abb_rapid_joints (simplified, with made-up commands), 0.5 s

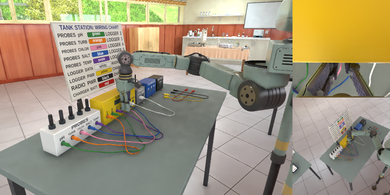R joints 45 96 -84 86 96 -96 41, 793 -22 53, 0 0 -100, 0 -100 0, 12. Torso joints 618. Base. Camera 275 750 436, 44 -83 -34, -89 -47 0
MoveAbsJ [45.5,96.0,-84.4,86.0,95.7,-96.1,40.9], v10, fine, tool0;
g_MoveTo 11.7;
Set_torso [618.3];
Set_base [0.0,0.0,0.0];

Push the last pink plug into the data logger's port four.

MoveAbsJ [42.9,95.6,-84.6,81.0,94.7,-96.0,38.4], v40, fine, tool0;
g_MoveTo 0.0;
Set_base [-0.4,0.0,0.0];
